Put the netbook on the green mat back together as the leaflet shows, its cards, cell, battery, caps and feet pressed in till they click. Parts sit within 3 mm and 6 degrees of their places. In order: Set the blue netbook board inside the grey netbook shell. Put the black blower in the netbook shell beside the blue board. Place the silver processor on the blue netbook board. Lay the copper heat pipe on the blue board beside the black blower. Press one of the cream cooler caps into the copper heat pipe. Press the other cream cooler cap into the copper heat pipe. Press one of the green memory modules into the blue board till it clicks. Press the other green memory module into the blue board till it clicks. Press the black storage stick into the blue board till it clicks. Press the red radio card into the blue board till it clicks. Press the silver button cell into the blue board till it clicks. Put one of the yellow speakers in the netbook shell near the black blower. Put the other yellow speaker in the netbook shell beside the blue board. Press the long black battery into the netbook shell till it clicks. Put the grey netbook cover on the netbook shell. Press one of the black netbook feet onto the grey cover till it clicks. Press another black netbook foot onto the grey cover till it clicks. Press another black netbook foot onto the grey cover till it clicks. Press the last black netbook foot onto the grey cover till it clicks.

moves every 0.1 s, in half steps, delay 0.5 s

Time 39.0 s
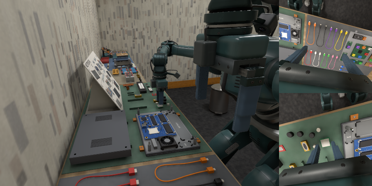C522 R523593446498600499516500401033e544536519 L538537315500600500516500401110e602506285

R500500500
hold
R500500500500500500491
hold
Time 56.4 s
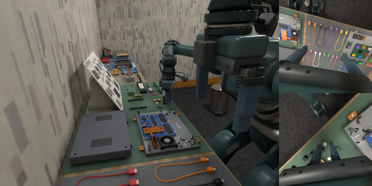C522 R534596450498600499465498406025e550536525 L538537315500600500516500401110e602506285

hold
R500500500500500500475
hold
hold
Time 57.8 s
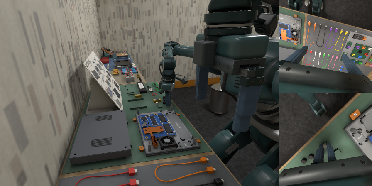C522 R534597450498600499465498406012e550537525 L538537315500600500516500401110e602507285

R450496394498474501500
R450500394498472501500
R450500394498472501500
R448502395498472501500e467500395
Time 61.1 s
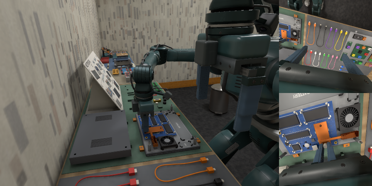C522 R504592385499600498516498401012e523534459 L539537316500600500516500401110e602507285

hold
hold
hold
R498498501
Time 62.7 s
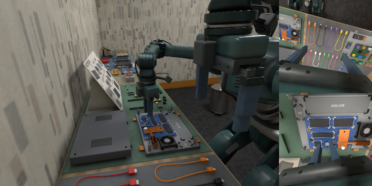C522 R508584404498600498540499408025e524530477 L538537315500600500516500401110e602507285

R518500572500462500500
R518500575500462500500
R517502577502464499500
R519504581502464499500
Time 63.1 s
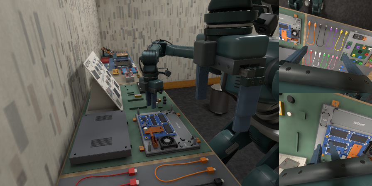C522 R512584420499600499562500422025e528531493 L538537315500600500516500401110e602507285

R520512585500466500500
R520520585500468500500
R516532561502478499500
R510540534
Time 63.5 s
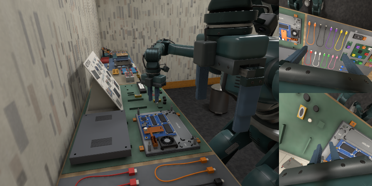C522 R515585435498600498581500442025e535532507 L538537315500600500516500401110e602506285

R503530512500496500500
hold
hold
hold
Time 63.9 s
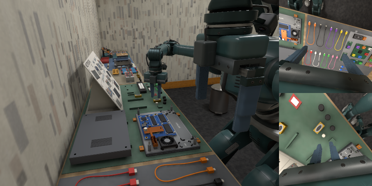C522 R519588453498600498593501462025e547535522 L538537316500600500516500401110e602506285

R500508500
R500518500
R500526500
R500524500501502502500e499502498
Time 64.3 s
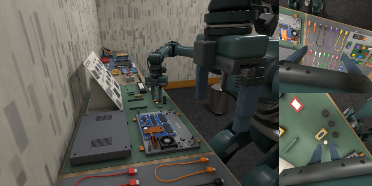C522 R520593456498600499594501465025e551538526 L538537315500600500516500401110e602506285

R500520500e498496497
R500514500500500500500e499500498 Le498504501
hold
R500502500
hold
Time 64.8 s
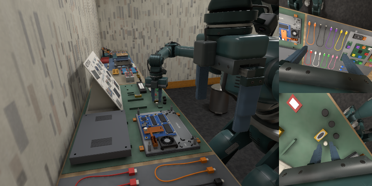C522 R519596456498600499594501465025e551539525 L538537315500600500516500401110e602506285

hold
R500500500500500500476
hold
hold
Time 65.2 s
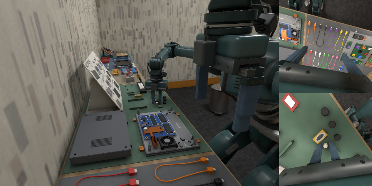C522 R519599456498600499594501465025e551539525 L538536315500600500516500401110e602507285

hold
hold
hold
R500498500
R499480498
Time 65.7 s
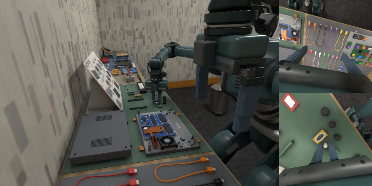C522 R519599456498600499594501465015e551539525 L538537315500600500516500401110e602507285

R499460491500504500500
R498448468500514500500
R497448444500524500500
R497462426500532500500
R498478420500536500500
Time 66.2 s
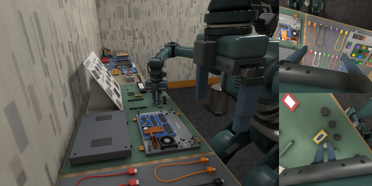C522 R520598456498600499594501465012e551539525 L538537315500600500516500401110e602507285

R498490420500538500500
R499498425500536500500
R498500427500536500500e460486435
R498500427498536501500
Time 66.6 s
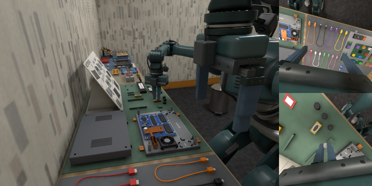C522 R519588447498600499589501454012e546535521 L538537315500600500516500401110e602507285

R498500427498538501500
R496502428498538501500
R496500428500536500500
R497500426499536498500
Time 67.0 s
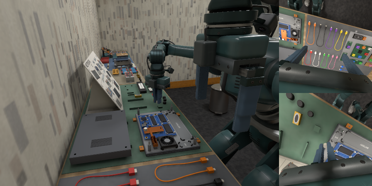C522 R519586431499600500573501432012e535533507 L538537315500600500516500401110e602507285

R499500422497536499500
R499500417498536501500
R498502416498534501500e489494417
R498506416498530501500e494494421
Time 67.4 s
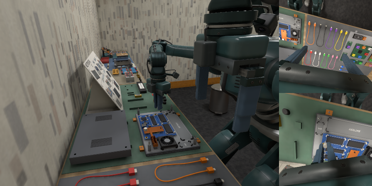C522 R519586416498600499552500415012e528531493 L538537315500600500516500401110e602507285

R498512435498520501500
R500516460500510500500
R498512482
hold
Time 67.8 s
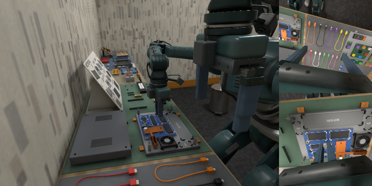C522 R519586399499600499529499404012e524531477 L538537315500600500516500401110e602507285

hold
hold
R501506502
R501510502
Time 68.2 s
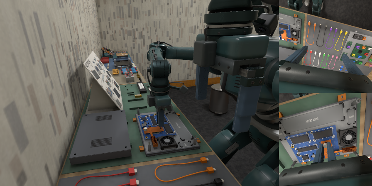C522 R519589387499600499516499401012e523531464 L538537315500600500516500401110e602507285

R501510502
R500508500
R500510500
R500514500
R500516500
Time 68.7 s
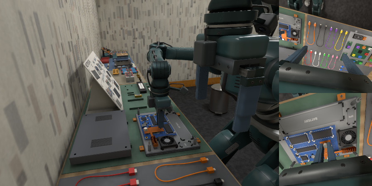C522 R518590387499600498516499401012e523532463 L538537315500600500516500401110e602507285

R500524500
R500528500
R500532500
R500532500
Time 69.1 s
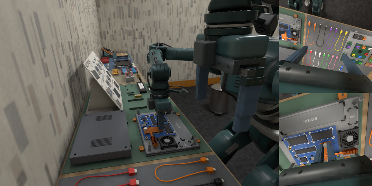C522 R518592387499600498516499401012e523533463 L538537315500600500516500401110e602507285

R500530500
R500518500
R500504500
R500502500
hold
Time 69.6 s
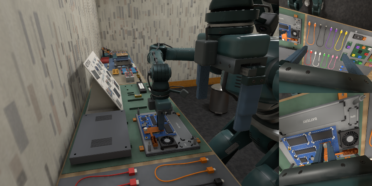C522 R518592387498600498516498401012e523533463 L539536316500600500516500401110e602507285

hold
hold
R500500500500500500514
hold
hold
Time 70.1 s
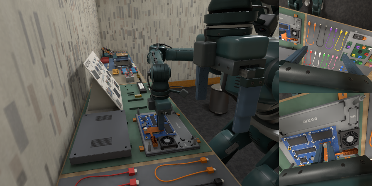C522 R518592387499600499516499401012e523533463 L538537315500600500516500401110e602507285

hold
R500498500
R500484507
R500472514
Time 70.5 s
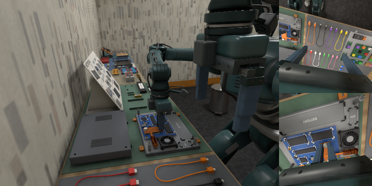C522 R519592387499600498516499401018e523533463 L538537315500600500516500401110e602507285

R502478513
R502492506
R500498500
hold
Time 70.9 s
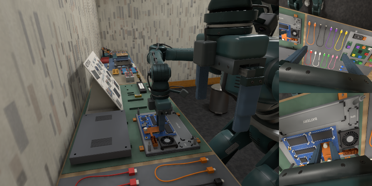C522 R519592387499600498516499401026e523533463 L538537315500600500516500401110e602507285

R499500503500500500540
R501496516500500500540
R503494534500500500540e502492532
R504494562500500500540e505490563
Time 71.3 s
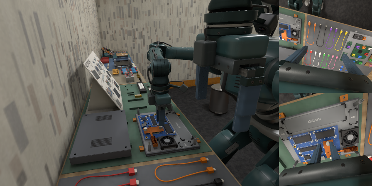C522 R519588389499600498516499401026e523531465 L538537315500600500516500401110e602507285

R508498586500500500534e511492586
R509500602
R509500609
R509500609
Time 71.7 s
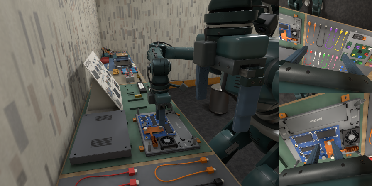C522 R519587391499600498516499401042e523531467 L538537315500600500516500401110e602507285

R509502609
R509502609
R509500609
R509500609e568502594
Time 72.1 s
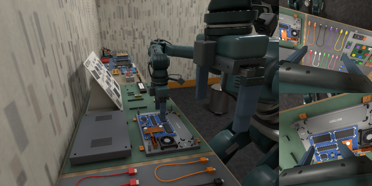C522 R520587409498600498516498401078e525530483 L538537315500600500516500401110e602507285

R509500609
R510500608
R509500606
R508500607
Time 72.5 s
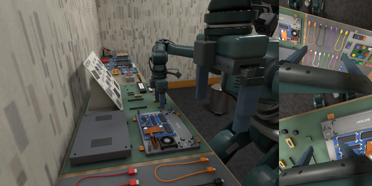C522 R522587432498600498516498401080e534532505 L538537315500600500516500401110e602507285

R508500607
R509500606
R508500607
R507502610500500500500
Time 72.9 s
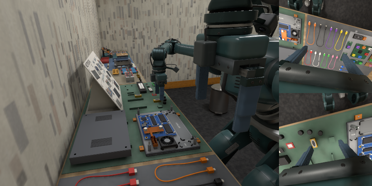C522 R523587455498600498516499401080e550534524 L538537315500600500516500401110e602507285

R508502607
R507504603
R506508594
R505518571
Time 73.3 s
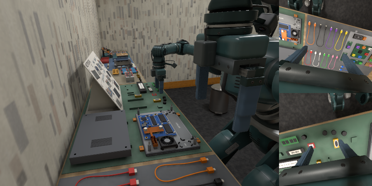C522 R525587478498600499516499401080e570537537 L538537315500600500516500401110e602507285

R503524546
R500518522
R500508507
hold
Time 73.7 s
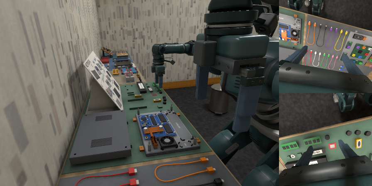C522 R526588500498600499516499401080e588540542 L538537315500600500516500401110e602507285

hold
R501502504
R499506510
R499510510
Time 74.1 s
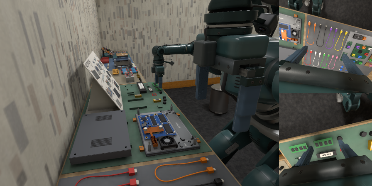C522 R527591509498600499517499401080e595541543 L538537315500600500516500401110e602507285

R499514506
R499518503
R500522500
R500520500
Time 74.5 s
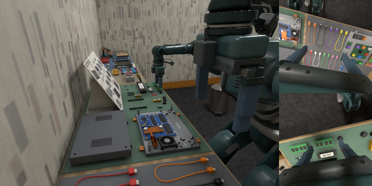C522 R527592510498600499517500401080e596541543 L538537315500600500516500401110e602507285

R499516498
hold
R500502500
hold
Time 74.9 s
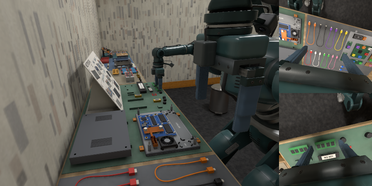C522 R527595511498600499516500401080e596541543 L538537315500600500516500401110e602507285

hold
R500500500499500498483
hold
R500500500500500500500
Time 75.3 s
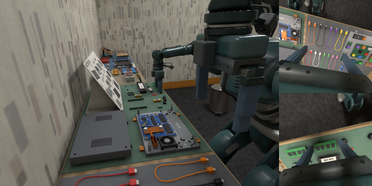C522 R527598511498600499516500401080e596541543 L538537315500600500516500401110e602507285

hold
R499496498
R499478496500500500495e499506498
R498460487e493508497
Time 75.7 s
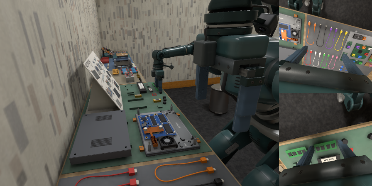C522 R527598511499600499516499401071e596541543 L538537315500600500516500401110e602507285

R500452457
R500458426
R499472400
R499486388
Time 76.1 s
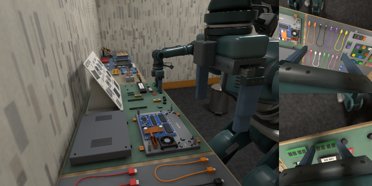C522 R527597510498600499516499401067e596541543 L538537315500600500516500401110e602507285

R501496385500500500500
R500500386
R498500384e400480460
R498500384e398474450
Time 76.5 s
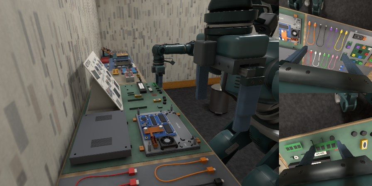C522 R527588500498600499516499401067e591541543 L538537315500600500516500401110e602507285

R500500386
R500500386
R498500387
R497500382
